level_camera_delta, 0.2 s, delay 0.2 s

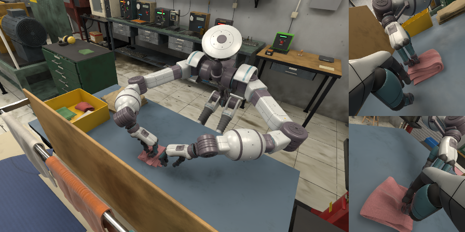R -97 777 674, 1 100 -1, 93 -1 -38, 1, tips 22 48 152, 29 70 154, 5 70 153. L 21 760 592, -20 98 5, 96 21 -20, 24, tips 22 -36 153, 30 -80 154, 6 -81 154. Base. Camera 825, 3 61 79, 100 -5 0

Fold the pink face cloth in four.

R500511498498500495499t503525490i500482492m501491496 L500500500500500500501t499500500i500500500m500500500 B500500500
